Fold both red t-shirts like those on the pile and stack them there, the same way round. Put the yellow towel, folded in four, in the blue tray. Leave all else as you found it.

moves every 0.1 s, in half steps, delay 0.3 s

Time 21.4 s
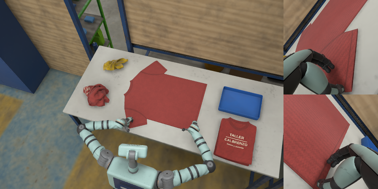C559 R559999463500600500533500594039t513513604i518565606m504565605e573956369 L426999475500600500450500413038t513486604i518435605m504435605e340952444

R500506498m500499500 L500504498
Ri500500499
hold
hold
Rt500505500i500496500m500495500 L500500498500500500500t500496500i500504500m500504500
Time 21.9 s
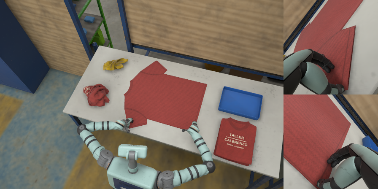C559 R559999463501600501533499594039t513513604i518565605m504565605e573957369 L426999475500600500450500413039t513486604i518435605m504435605e341954444

Rt501515497i500491499m500495499 Lt501485498i500509499
Rt503530491i500481496m500490498 Lt503470491i499519496m500509498
Rt505539483i499474492m500487496 Lt505461483i499526491m500514496
Rt504531485i499478492m500487497 Lt504469484i499523491m500514496
Rt502520490i499483493m500489498 L498498498t502481490m500511497
Ri500482493 Lt503481490i501518493m500508498
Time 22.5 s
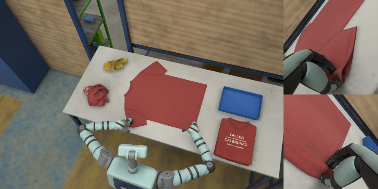C559 R559999463501600500533499594011t514532601i518554603m504558603e573957369 L426999475500600500450500413011t514468601i517447603m504441604e341954443

Rt503520489i501480492m500493498 Lt504481489m500507498
Rt505521488i503479491m501492498 Lt504480489i503520492m500508498
Rt504522487i502478490m501491497 Lt505479487i503521491m501509497
R498502498t503523486i499477489m501490496 Lt505478487i503522490m501509497
Rt503524486i498477489m500489496 Lt504477486i501523489m501510496
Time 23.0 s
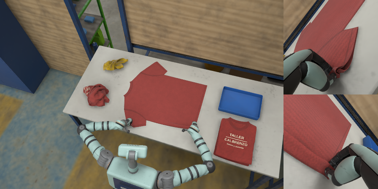C559 R559999463501600500533499594000t515539599i518550604m503549603e573957369 L426999475500600500450500414000t513460599i514449603m503450603e340954443

Rt503524485i498476488 Li499524489
Rt503525485 Lt503476485
Rt503526484i499475488m500489495 Lm500510496
Ri498475487 Lt502475484i498525488
Rt503526483i498474487m501488494 Lt502474483i498525487
R500500498t504527482 L500496498m501509496
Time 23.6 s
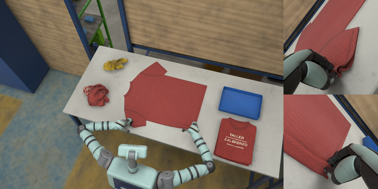C559 R559999463501600500533499594000t515539600i518550605m504548604e573957369 L426999475500600500450500413000t516460600i518450605m504453603e340954443

R498494496 L500490496t503473483i498526487
R498486494i498473486 L498482494m501508496
R497476490 L497474490
R497468488 L497470488t503472482i498527486m501509496
R495466490 L497468490i498528485
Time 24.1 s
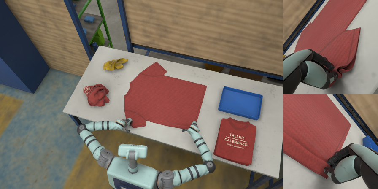C559 R559999462500600500533500594000t515540601i518550605m505546604e573957369 L426999475500600500450500414000t516460601i518450605m503456603e340953443

R496472492 L496472492t503472481m501509495
R498480494 L496480494t503471481
R498486496 L498488496
Rm499490495
hold
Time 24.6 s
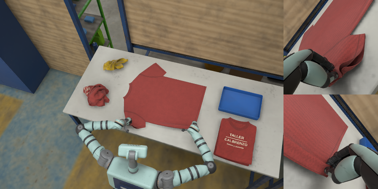C559 R558997460501600500533500594000t514540601i518549605m505545604e574953367 L425997473500600500450500413000t516460601i518450606m504456604e339948442

hold
Rt504527482 Li497529484
Rm503491495
Ri498474486
B498500500
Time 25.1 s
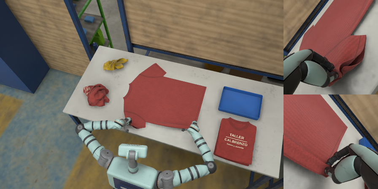C559 R558996460500600500533500594000t513540600i518548605m501544603e574953367 L425996473500600500450500413000t516459602i518449606m505456604e339948442

B490500500
Rt504527482m499490494 B477500500
B463500500
B452500500
Ri498473485m501489494 B445500500
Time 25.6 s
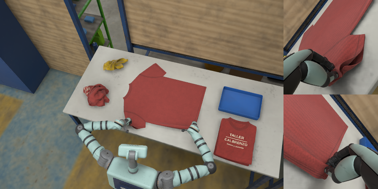C559 R557997459500600499533501594000t514541601i518548605m505545604e573953365 L425997471500600499450499413000t517459602i519449606m505456604e338948440

Rt505527482 B442500499
B444500499
B450500500
B460500500
Ri497473485 B472500500
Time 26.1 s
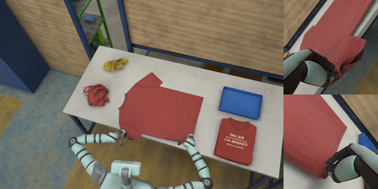C559 R546996427501600500534500594000t514541601i518548605m502544604e562953334 L414996440500600500450500414000t517459602i519449606m505456604e328948410

Rt504527481 B486500500
hold
hold
hold
hold
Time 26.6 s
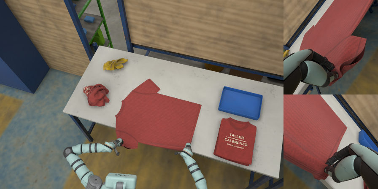C559 R542996415501600500534500594000t514541601i519548606m502544604e558953323 L409996427500600500450500414000t517459602i519449606m505456604e323948398

hold
L498494494
hold
hold
hold
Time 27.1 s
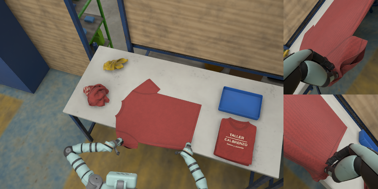C559 R542996415500600500534500594000t514541601i519548606m502544604e558953322 L409996428500600500450500414000t517459602i519449606m505457603e323948398

hold
hold
hold
hold
hold
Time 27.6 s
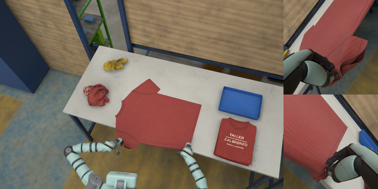C559 R542996416500600500534500594000t514541601i519548606m502544604e558953322 L409996428500600500450500414000t517459602i519449606m505457603e323948398

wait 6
R500494498 L502484504
R500490500 L503468510
R502488502 L505454516
R502488504 L509446523
R502488504 L510448527
R502486504 L510450531
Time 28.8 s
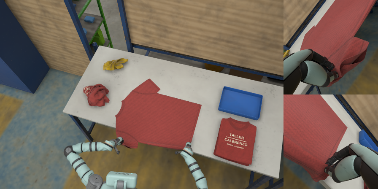C559 R542996416500600500534500594000t514541601i519548606m503544604e558952322 L410993429500600500450500414000t517459602i519449606m505457603e324947398

R502486504 L512452533
R502488506 L514456535
R504488506 L514460539
R504488506 L516462543
R502488508 L515464545
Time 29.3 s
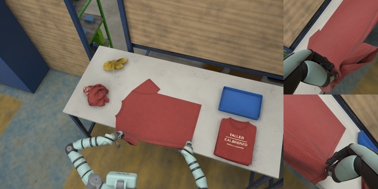C559 R543993418500600500534500594000t514541601i519548606m503544604e557952324 L413979439500600500450500414000t517459602i519449606m505457603e329942403

R502488508 L515468545502498500500
R502490506 L514476537
R502492502 L508484527
R500494500 L503490512
hold
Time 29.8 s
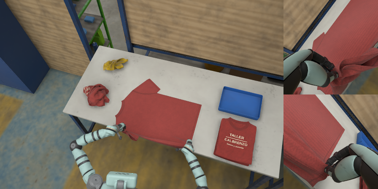C559 R544991420500600500534500594000t514541601i519548606m503544604e557951326 L418971450500600500450500413000t517459602i519449606m505457603e336942407

hold
hold
hold
hold
B505500500
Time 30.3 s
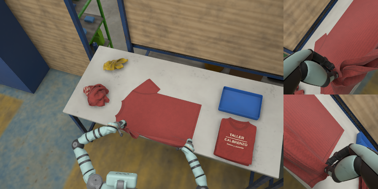C559 R544990421500600500534500594000t514541601i519548606m503544604e557951327 L419969454500600500450500413000t517459602i519449606m505457603e339942409

B517500500
B531500501
B541500501
B546500501
B544500501
B536500500
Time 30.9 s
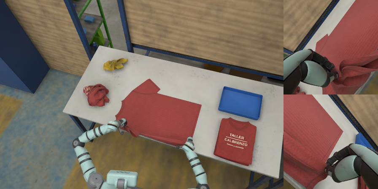C559 R546989426501600501533499594000t514541601i519548606m503544604e559951334 L421968459500600501450501413000t517459602i519449606m505457603e341942415

B524500500
R495488486502500500500i497473485 B510501500
hold
R496494494 L496494494
hold
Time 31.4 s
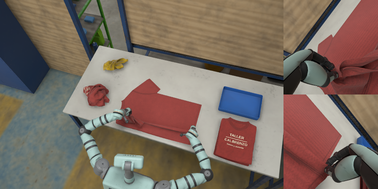C559 R554990449500600500533500594000t514542601i519548606m503544604e566951353 L428969482500600500451500413000t517459602i519449606m505457603e347941435

hold
hold
hold
hold
hold
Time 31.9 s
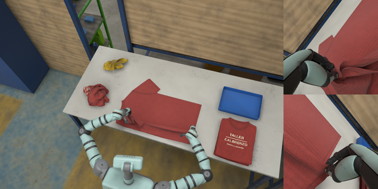C559 R553990448500600500533500594000t514542601i518548606m503543604e566951354 L428969481500600500451500413000t517459602i519449606m505457603e348942435

hold
hold
hold
R500498500498500500500 L505502512
R502500500 L510506527498498500500
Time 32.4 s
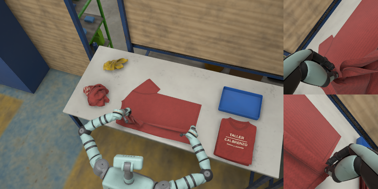C559 R553990448500600500533500594000t514542601i518548606m503543604e566951354 L428969481500600500451500413000t517459602i519449606m505457603e348942435

R504504502496500502500 L516514541496498502500
R504506504494500504500 L521518549498498502500
R502506504494502504500 L523522551498498502500
R502506502494502502500 L519526549498498502500
R504508502494500502500 L517528545498498502500t502471480
